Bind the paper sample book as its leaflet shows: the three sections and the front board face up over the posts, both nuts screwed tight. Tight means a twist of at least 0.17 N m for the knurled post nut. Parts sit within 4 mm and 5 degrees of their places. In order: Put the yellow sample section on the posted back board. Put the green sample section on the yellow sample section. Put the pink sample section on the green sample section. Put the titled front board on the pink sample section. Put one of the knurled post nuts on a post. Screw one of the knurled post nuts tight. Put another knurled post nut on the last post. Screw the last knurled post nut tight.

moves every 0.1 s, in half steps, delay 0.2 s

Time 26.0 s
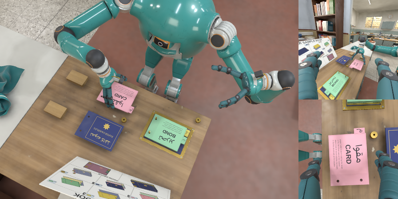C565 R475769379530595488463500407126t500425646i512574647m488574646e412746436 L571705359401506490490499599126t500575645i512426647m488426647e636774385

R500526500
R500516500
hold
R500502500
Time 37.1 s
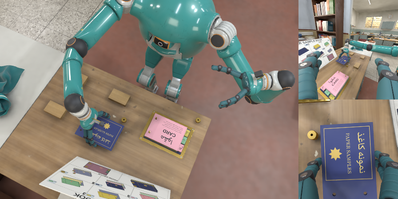C565 R458779337528595488461500408123t500429645i512569647m488570647e429740416 L571705359401506490490499599126t500575645i512426647m488426647e636774385

R499494498t500533503
R500484500
R512470501t500532503
R530456500t500531503m500476503
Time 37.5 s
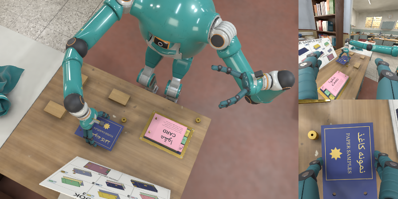C565 R458778337528595488461500408119t500432647i512568647m488567647e429740416 L571705359401506490490499599126t500575645i512426647m488426647e636774385

R556456502t500529503i500477503m500477503
R579470503
R595486504t500527504i500479504m500480504
R603494502t500525504i500481504m500482504e541510476
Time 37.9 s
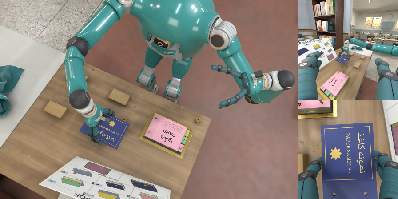C565 R467770337528595488461500408119t500431646i512567647m488567647e431736414 L571705359401506490490500599126t500575645i512426647m488426647e636774385

R606498503t500523504i500483504m500483504
R604500504m500483503
R604500504500502500500t500522503i500483503
R604500504t500522504
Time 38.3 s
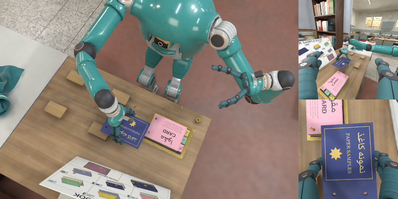C565 R490769338528595487461499408119t500431646i512568647m488567647e440737409 L571705359401506490490499599126t500575645i512426647m488426647e636773385

R602500505
R599504504
R592506503t500521504i500484503m500484503
R579512503i500485503m500485503
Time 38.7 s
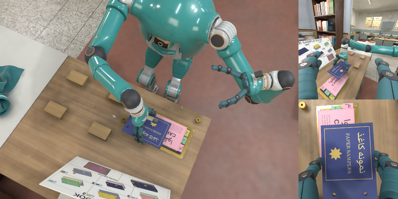C565 R512769339528595487460499408119t500431646i512567647m488567647e451737404 L571705359401506490490499599126t500575645i512426647m488426647e636773385

R560514502
R539512502
R522506499
R509502500
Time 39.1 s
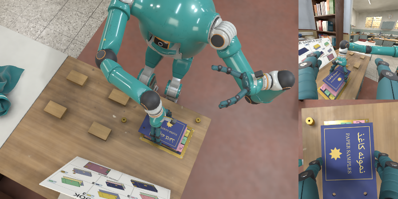C565 R528771339527595487460499408119t500431646i512568647m488567647e463736401 L571705359401506490490499599126t500575645i512426647m488426647e636773385

hold
hold
hold
R504500498
R508502494t500520504i500486503
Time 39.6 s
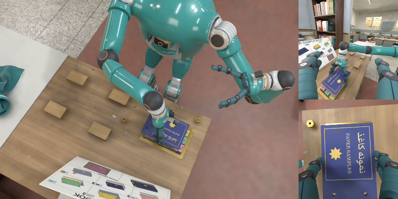C565 R530772339528595487460499408119t500431646i512568647m488567647e465736400 L571705359401506490490499599126t500575645i512426647m488426647e636773385

R513506491499500498500
R515508490
R512510493
R507510496
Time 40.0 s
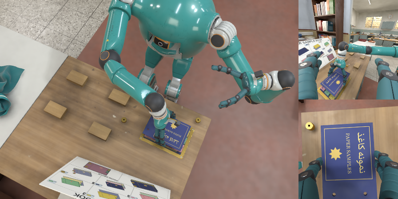C565 R532773338529595487460499408120t500431646i512568647m488567647e467736400 L571705359401506490490499599126t500575645i512426647m488426647e636774385

R502512499
R500512500
R500514500
R500516500
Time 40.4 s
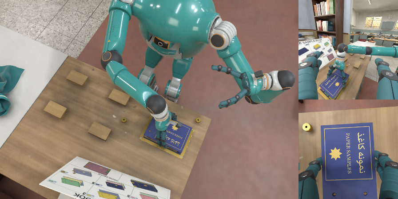C565 R533775337529595486460499408120t500431646i512568647m488567647e468737400 L571705359401506490490499599126t500575645i512426647m488426647e636774385

R500514500
R500510500
hold
hold
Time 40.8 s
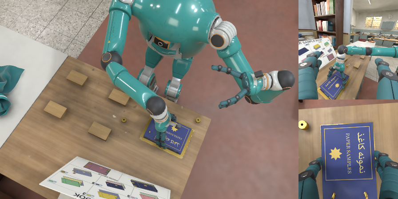C565 R533778337529595486460499408120t500431646i512568647m488567647e468739400 L571705359401506490490499599126t500575645i512426647m488426647e636774385

Rt500516504i500489503m500488503 L499508498503496494500t500496500i500504500m500504500
R500500500t500505501i500496501m500496501 L499516498507490487500t500488500i500512500m500512500
R500486500t500499500i500501500m500501500 L499528498510484476500t500488500i500512500m500512500
R500468500500498500500t500498500i500502500m500502500 L497540499515478469500t500490500i500511500m500511500
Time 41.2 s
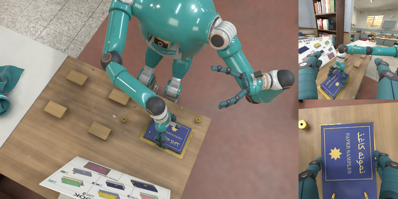C565 R533778337529595487460499408120t500430646i512568647m488567647e468739400 L571706359401510488487498599126t500573646i512429647m488429647e637773385

R496446502t500497500i500503500m500503500e504474495 L497544499517474464500t500493500i500511500m500511500
R490434507t500497500i500503500m500504500e496472497 L497544499519474463500t500494500i500511500m500511500
R472440519 L496544497519474463500t500495500i500511500m500511500
R448458534i500502500m500503500 L496544497517474464500t500494500i500511500m500511500
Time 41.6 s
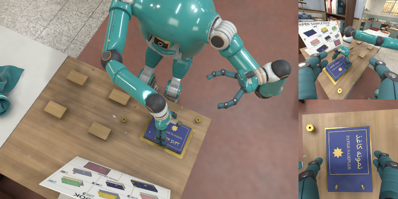C565 R533770337529595487461499408126t500427646i512571647m488570647e469736400 L570715358410535474469492595098t500560646i512444647m488444647e645766389

R427474546 L494544497517474464500t500493500i500511500m500511500
R417484553i500501500 L494544497519474463500t500492500i500511500m500511500
R416486556 L496544497519474463500t500491500i500512500m500512500
R416486556 L495544496517474464500t500491500i500512500m500512500
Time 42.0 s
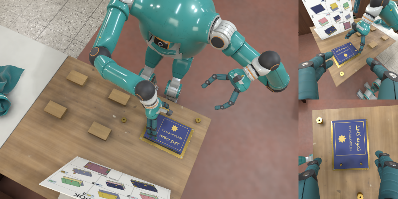C565 R520761346529595486461499408126t500425645i512574647m488574646e457734402 L570726357430562464449491585078t500552646i512457647m488457647e653752391

R415486557 L494546497517474464500t500491500i500505500m500505500
R415486557e415492550 L492546498519474463500t500492500i500505500m500505500
R415486557e418488555 L494544497519476463500t500489500i500503500m500503500
R415486557 L495546496517476464500t500499499i500502499m500502499
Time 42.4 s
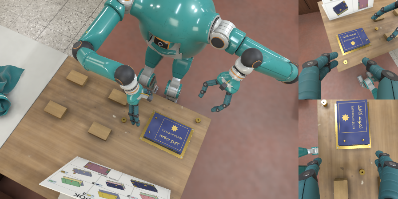C565 R502758358529595486460499408126t500425645i512574647m488574647e437737410 L569737356458583463431498572057t500542646i512468647m488468647e656732391

R416486556 L494552494520472469500t500493498i500508498m500508498
R416484556500500500500e429478572 L494556494523470474500t500496500i500501500m500501500
R416486556e430472580 L496564493526466484500t500495500
R415486557 L495572491528464494500t500498500i500500501m500500501
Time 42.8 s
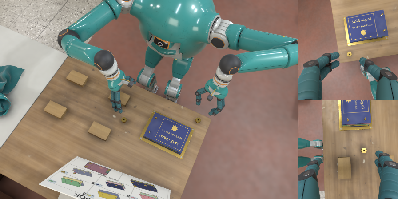C565 R483755371529595487461499408126t500425645i512574647m488574647e421735423 L568748355488595471418507557045t500535645i512473646m488473646e649699394

R416486556 L497574490529462498500t500498500i500499500m500499500
R417486553 L497570490527464499500
R416486556 L498554492521472500500
R416484556 L500536496513482500500
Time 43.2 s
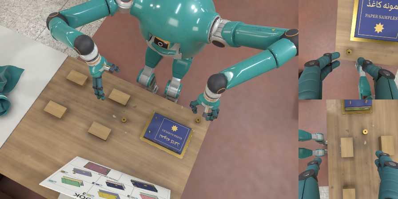C565 R464752383529595486460499408126t500425645i512574647m488574647e407731442 L568764353500600491406503533042t500531645i512472647m488472647e633683392

R416484556 L499516498507492501500
R422486553
R439490539499500503500 L500500500
R461494525
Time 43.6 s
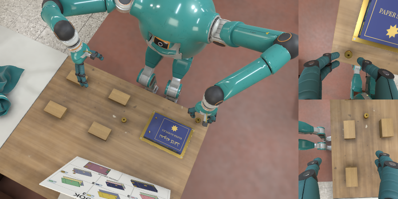C565 R446749396529595487460500408126t500425645i512574647m488574647e399728461 L567771353500600500402500522042t500530645i512471646m488471646e626682387

R482496512e498488522
Re499494507
hold
hold
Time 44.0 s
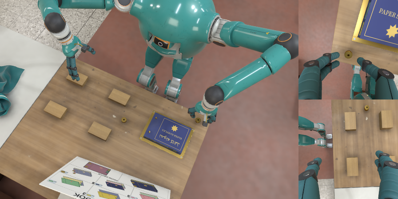C565 R438748401529595486460499408126t500425645i512574647m488574647e398725472 L567771353500600500403500522042t500530645i512471646m488471646e626682387

L498506501t500496500i500503500m500503500e502504495
L496514502t500494499i500504499m500504499e502510490
R500502500 L497522499t500497500i500503500m500503500e500514487
L497526499t500494499i500505499m500505499e496512488
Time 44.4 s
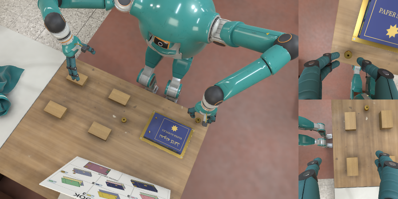C565 R438747401529595486460499408126t500425645i512574647m488574647e398724472 L567772353500600500403500522039t500528645i512472646m488472646e626683387

L498524501t500487497i500510498m500510498
L501522502t500501501i500500501m500500501
L500516500t500505501i500497501m500497501
L500510500
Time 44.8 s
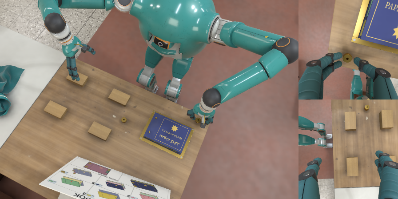C565 R438748401529595487460499408126t500425645i512574647m488574647e398724472 L567777353500600500403500522022t500519644i512479645m488479645e626685384

L500504500
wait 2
L500502500t500498500i500502500m500502500
Lt500497500
Li500503500m500503500
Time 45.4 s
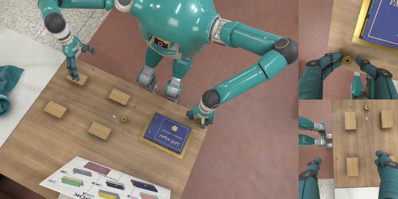C565 R438748401529595487460499408126t500425645i512574647m488574647e398724472 L567779353500600500403500522034t500526645i512475646m488475646e625685384

Lt500490500i500510500m500510500
Lt500497499i500503499m500503499
Lt500492497i500506498m500506498
Lt500496500i500505500m500505500
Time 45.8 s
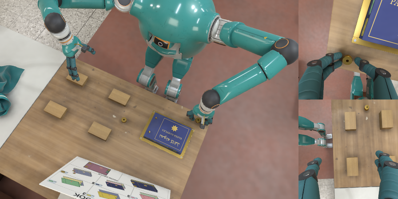C565 R438748401529595487460499408126t500425645i512574647m488574647e398724472 L567780353500600500403500522026t500522645i512479647m488479647e625685383

Lt500498501i500503501m500503501
Lt500501500i500499500m500499500
Lt500495497i500502498m500503498
Lt500490496i500506497m500507497
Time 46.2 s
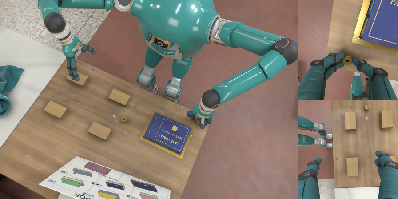C565 R438748401529595487460499408126t500425645i512574647m488574647e398724472 L567780353500600500403500522017t500518645i512483647m488483647e625685383

Lt500490496i500507497
L500490500t500490497i500508498m500508498
L500476500m500509497
L498458501i500508498
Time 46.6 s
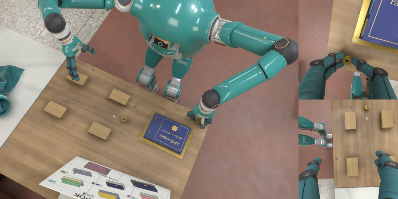C565 R438748401529595487460499408126t500425645i512574647m488574647e398724472 L567780353500600500403500522016t500516644i512483645m488483646e625685383

L497444499i500509497m500509497
L499438498
L500440500
L500454500
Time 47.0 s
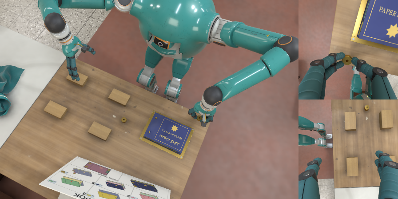C565 R438748401529595487460499408126t500425645i512574647m488574647e398724472 L566771353500600500403500522015t500516644i512484646m488483646e627684386

L500470500
L500486500
L500496500
hold
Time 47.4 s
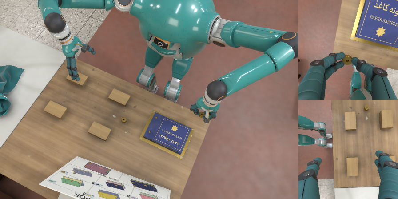C565 R438748401529595487460499408126t500425645i512574647m488574647e398724472 L566761353500600500403500522015t500516644i512484646m488483646e629683389

hold
L500500500 B502498500
B507493500
B516486500
B524479500
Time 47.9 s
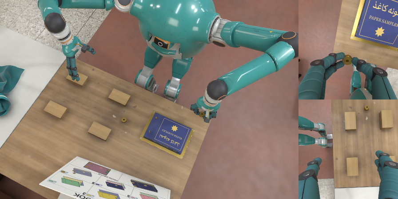C565 R438748401528595487460499408126t500425645i512574647m488574647e397724472 L566760353500600500403500522015t500516644i512484646m488483646e629683388

B530473501
B534470501
B535468501
B535469500
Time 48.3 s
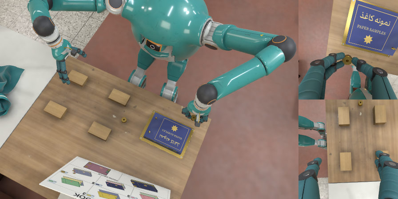C565 R427748395528595487460499408126t500425645i512574647m488574647e386724466 L555760347500600500402500522015t500516644i512484646m488483646e618683383

B532471500
B528475500
B521481501
B514488501
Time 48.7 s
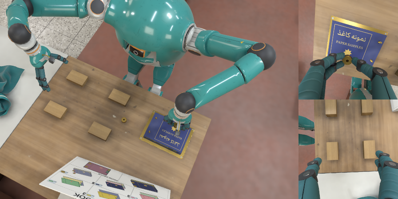C565 R408748386529595487460499408126t500425645i512574647m488574647e367724457 L536760338500600500402500522015t500516644i512484646m488483646e599683375

B506495500
hold
hold
hold
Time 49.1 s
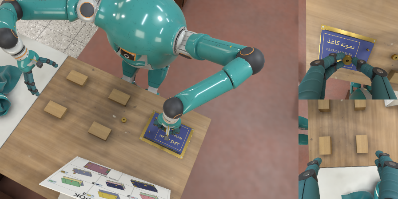C565 R399748382529595487461499408126t500425645i512574647m488574647e359724453 L528760334500600500402500522015t500516644i512484646m488483646e591683371

hold
hold
hold
hold
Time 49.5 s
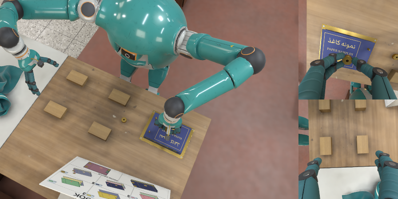C565 R400748382529595487460499408126t500425645i512574647m488574647e359724453 L528760335500600500402500522015t500516644i512484646m488483646e591683371

L499500503500486500500
L497502506500468500500
L494502510500446500500
L493502513499428498500
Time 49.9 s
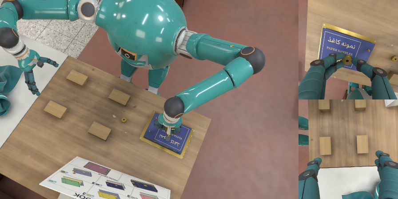C565 R400748382529595487460499408126t500425645i512574647m488574647e359724453 L528760335500600500401500514015t500516644i512484646m488483646e591683371

L491502514499418498500e496496502
L491502514500416500500e500502500
L492502515500414500500e502502499
L492502515500414500500e497498499
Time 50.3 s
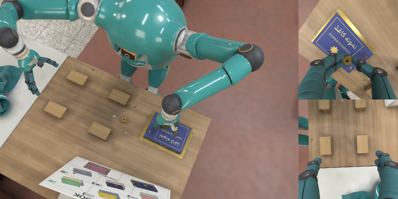C565 R400748382529595487460499408126t500425645i512574647m488574647e359724453 L527761338500600500408500460015t500516644i512484646m488483646e590681372

L492504515500414500500e499500498
L491504514499414498500e497500499
L491504514501414497500e498502496
L492504515502416499500e497498499
